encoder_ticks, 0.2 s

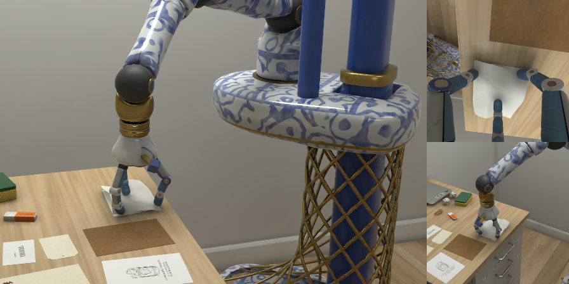R joints -68 70 28 61 -36 61 74, 162 575 778, 6 -8 -100, 90 44 3, 75, tips 0 -47 147, 40 23 146, -37 22 146. Torso joints 538. Camera -562 1726 1362, 41 -86 -32, -90 -44 2
1272,2842,2365,2747,1643,2737,2891,75,0,-47,147,40,23,146,-37,22,146,538

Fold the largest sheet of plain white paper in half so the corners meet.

1268,2853,2364,2731,1644,2750,2885,70,0,-46,147,37,21,146,-36,21,146,538
